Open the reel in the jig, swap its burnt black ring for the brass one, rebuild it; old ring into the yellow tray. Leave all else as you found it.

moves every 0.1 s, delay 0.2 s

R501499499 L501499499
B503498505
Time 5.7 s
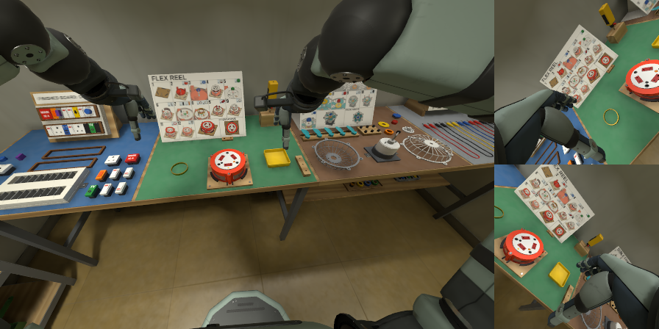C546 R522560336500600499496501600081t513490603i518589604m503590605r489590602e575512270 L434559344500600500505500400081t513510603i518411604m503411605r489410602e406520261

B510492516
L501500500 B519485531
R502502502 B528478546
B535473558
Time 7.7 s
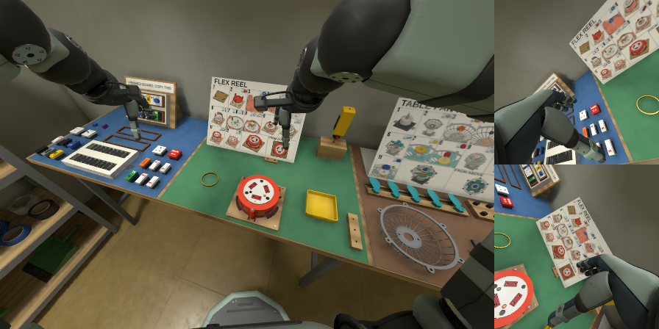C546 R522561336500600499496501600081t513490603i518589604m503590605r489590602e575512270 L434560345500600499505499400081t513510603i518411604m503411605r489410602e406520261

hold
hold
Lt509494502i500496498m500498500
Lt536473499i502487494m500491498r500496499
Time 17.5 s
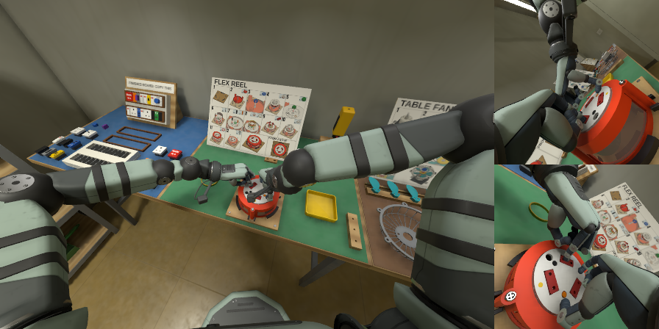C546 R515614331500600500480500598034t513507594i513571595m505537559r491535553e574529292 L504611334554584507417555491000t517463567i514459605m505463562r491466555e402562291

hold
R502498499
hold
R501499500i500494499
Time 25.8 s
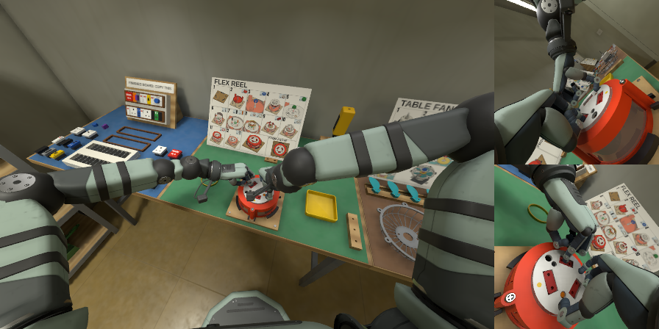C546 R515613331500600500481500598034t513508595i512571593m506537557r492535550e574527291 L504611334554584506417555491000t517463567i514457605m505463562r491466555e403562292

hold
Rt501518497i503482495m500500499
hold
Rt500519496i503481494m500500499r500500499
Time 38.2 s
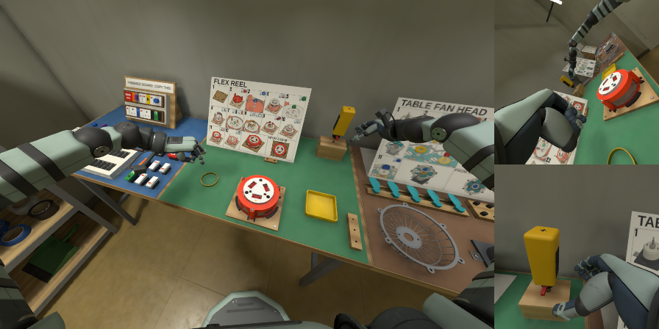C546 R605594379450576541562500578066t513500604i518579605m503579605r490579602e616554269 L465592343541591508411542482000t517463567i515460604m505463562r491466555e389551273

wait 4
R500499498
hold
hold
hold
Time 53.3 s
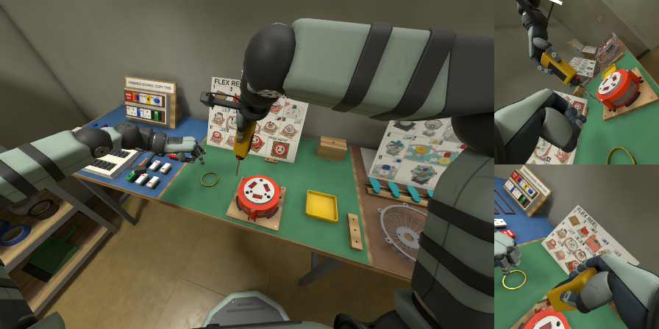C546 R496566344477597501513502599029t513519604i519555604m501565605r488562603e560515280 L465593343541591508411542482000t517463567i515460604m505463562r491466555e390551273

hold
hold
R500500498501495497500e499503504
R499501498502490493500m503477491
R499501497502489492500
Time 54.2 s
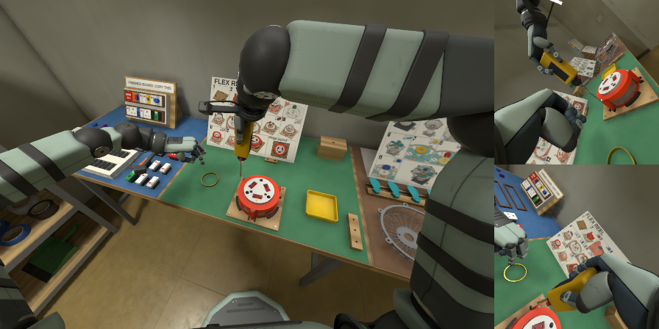C546 R496567343488599501497499600029t513519604i519555604m501565605r488562603e558515280 L465593343541591508411542482000t517463567i515460604m505463562r491466555e390551273

hold
R502501498
R502504498
R501507499
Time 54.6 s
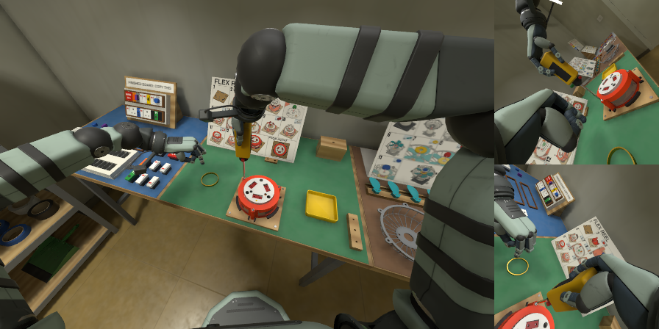C546 R495568342494600501487498599029t513519604i519555604m501565605r488562603e558515280 L465593343541591508411542482000t517463567i515460604m505463562r491466555e390551273

R501508499
R502508499
R502507499
hold
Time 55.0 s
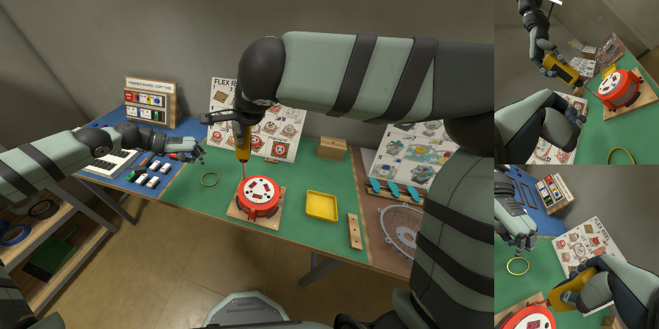C546 R495570342494600502487498599029t513519604i519555604m501565605r488562603e558515281 L465593343541591508411542482000t517463567i515460604m505463562r491466555e390551274

Rt502544476r502489496
hold
hold
hold
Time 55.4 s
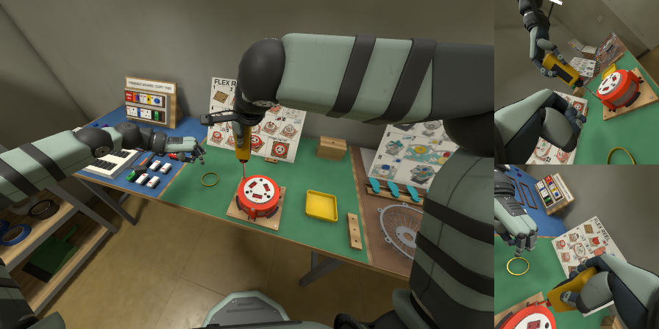C546 R495570343494600502487497599029t513519604i519555604m501565605r488562602e558515282 L465593343541591508411542482000t517463567i515460604m505463562r491466555e390551274

R502507500
hold
hold
hold
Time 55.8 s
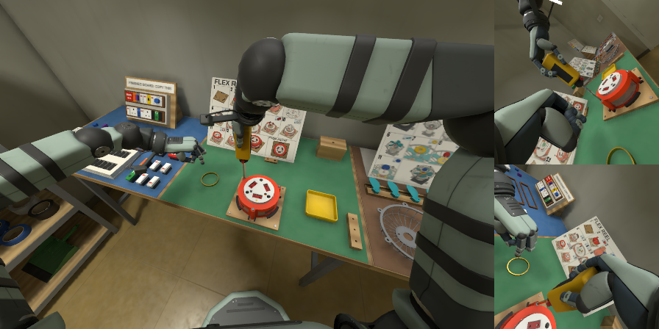C546 R495570343494600502487497599029t513519604i519555604m501565605r488562602e558515282 L465593343541591508411542482000t517463567i515460604m505463562r491466555e390551274

hold
hold
hold
hold
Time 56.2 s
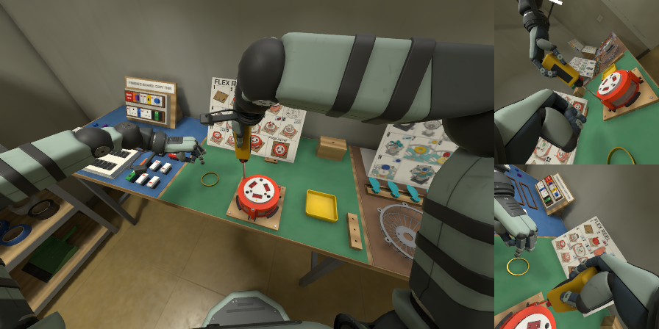C546 R495570343494600502487497599029t513519604i519555604m501565605r488562602e558515282 L465593343541591508411542482000t517463567i515460604m505463562r491466555e390551274

hold
hold
hold
hold
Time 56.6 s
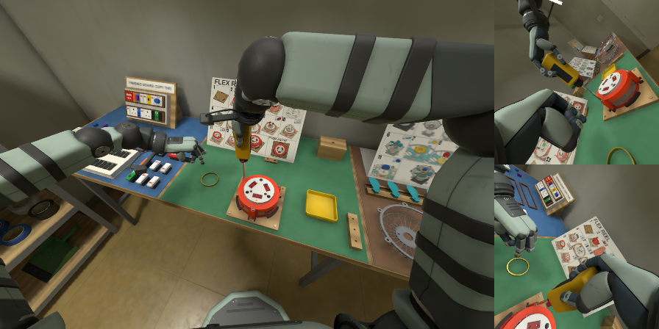C546 R495570343493600502487497599029t513519604i519555604m501565605r488561602e558515282 L465593343541591508411542482000t517463567i515460604m505463562r491466555e390551274

hold
R503508499
hold
hold
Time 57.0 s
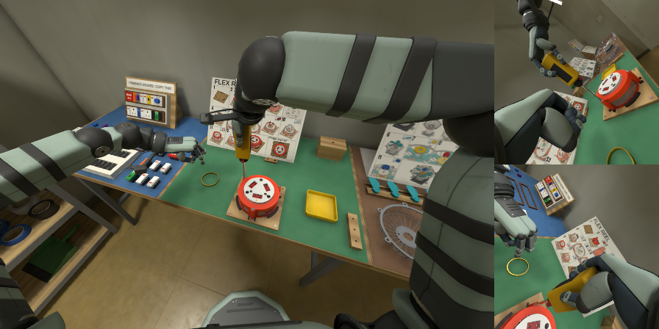C546 R495570343493600502487497599029t513519604i519555604m501565605r488561602e558515282 L465593343541591508411542482000t517463567i515460604m505463562r491466555e390551274

hold
hold
R502507500
R502506500
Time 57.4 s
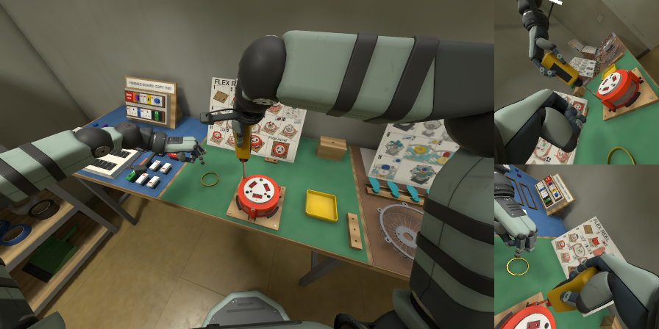C546 R495569343493600502487497599029t513519604i519555604m501565605r488561602e558515282 L465593343541591508411542482000t517463567i515460604m505463562r491466555e390551274

R502506500
R502506499
hold
hold
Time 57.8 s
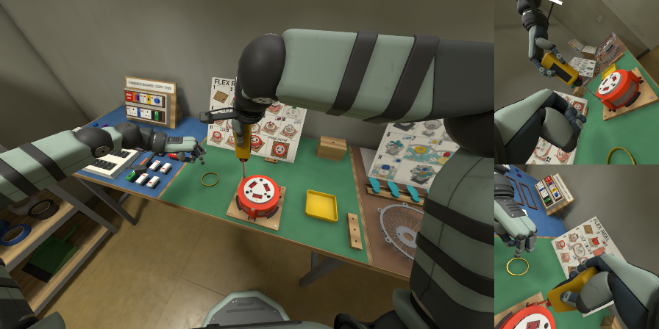C546 R495569343494600502487498599029t513519604i519555604m501565605r488561602e558515281 L465593343541591508411542482000t517463567i515460604m505463562r491466555e390551274

hold
hold
R502505499
hold
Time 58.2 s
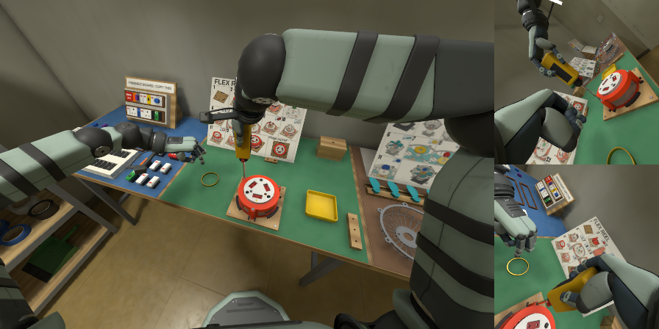C546 R495569343494600502487498599029t513519604i519555604m501565605r488562602e558515281 L465593343541591508411542482000t517463567i515460604m505463562r491466555e390551274

hold
hold
hold
R502504499
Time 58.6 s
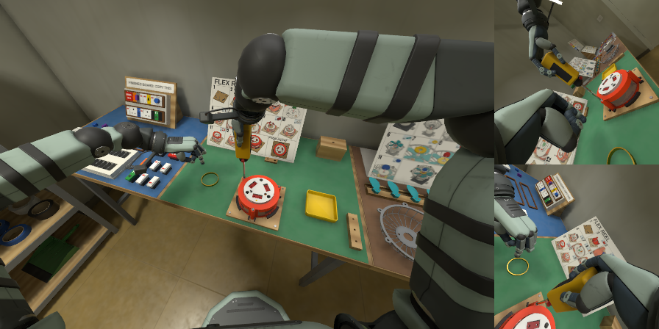C546 R495569343494600502487498599029t513519604i519555604m501565605r488562602e558515281 L465593343541591508411542482000t517463567i515460604m505463562r491466555e390551274

R502501499
R502497499
R502495499
R501492499
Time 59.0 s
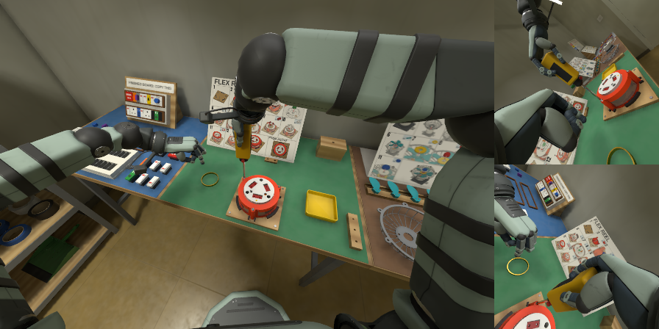C546 R495569342494600501487498599029t512519604i519555604m501565605r488562602e558515281 L465593343541591508411542482000t517463567i515460604m505463562r491466555e390551274

R501486498
R502482494501499500500
R506485477501498500500
R511492460500497500500
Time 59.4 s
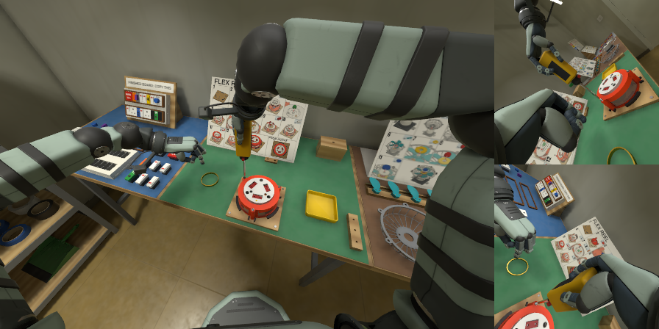C546 R495566342494600501487498599029t512519604i519555604m501565605r488562602e557514279 L465593343541591508411542482000t517463567i515460604m505463562r491466555e390551273

R513497450500496500500
R513500448500496500500e526497485
R512503452500496499500
R510506461500497499500
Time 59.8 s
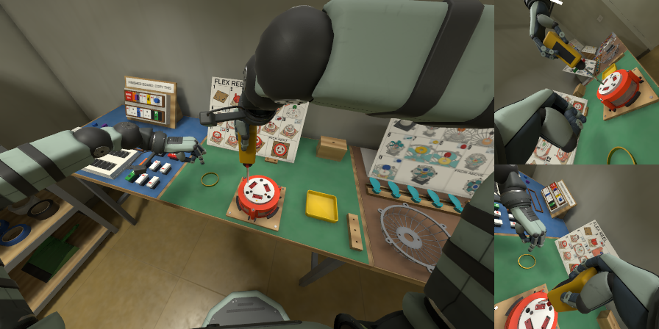C546 R498562328494600501483498598029t512519604i519555604m501565605r488562602e565511272 L465592343541591508411542482000t517463567i515460604m505463562r491466555e390551273

R506508476
R502508491499499500500
R501505498
hold
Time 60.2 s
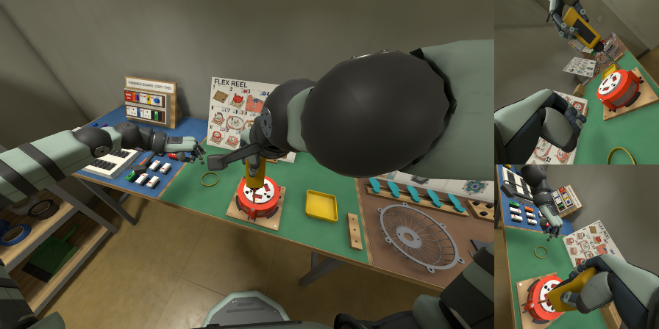C546 R502565312494600501479497598029t512519604i519555604m502565605r488562602e573510267 L465592343541591508411542482000t517463567i515460604m505463562r491466555e389551274

R501499499
hold
hold
hold
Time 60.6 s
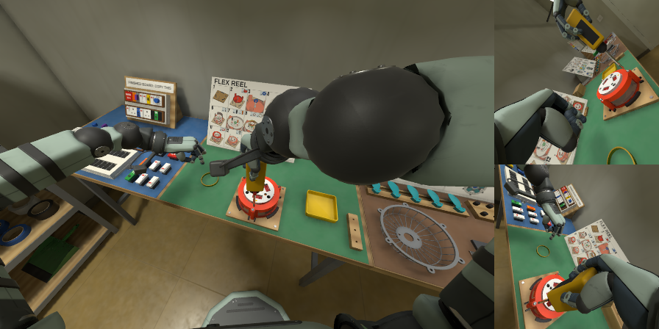C546 R502567311494600500478499598029t512519604i519555604m502565605r488562602e573510268 L465593343541591508411542482000t517463567i515460604m505463562r491466555e390551273

hold
hold
R500501498500502500500
R499504497500503501500
hold
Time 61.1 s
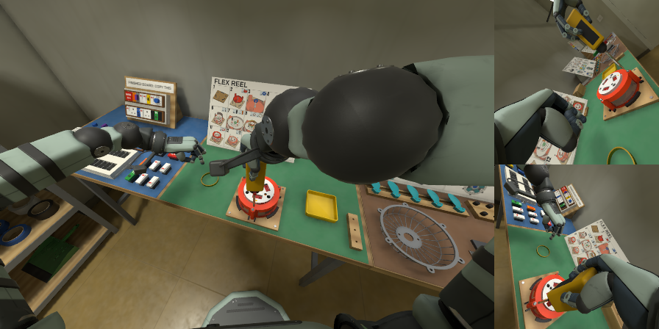C546 R502567312494600500478499598029t512519604i519555604m502565605r488562602e573510268 L465593343541591508411542482000t517463567i515460604m505463562r491466555e390551274

R501500499501501500500
R502501499r503489497
R501504499500500500500
R501507499
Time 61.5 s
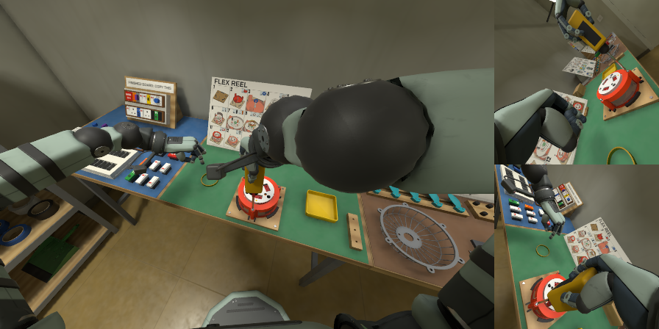C546 R501568311494600501481498598029t512519604i519555604m502565605r488562602e572510268 L465593343541591508411542482000t517463567i515460604m505463562r491466555e390551274

R501509499
hold
R502507499
hold
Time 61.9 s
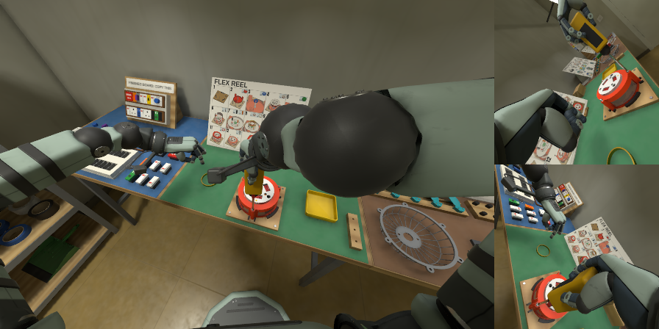C546 R501570312493600501481498598029t511518604i519555604m502565605r489562602e572511269 L465592343541591508411542482000t517463567i515460604m505463562r491466555e390551274

hold
hold
hold
R502508500t505545476
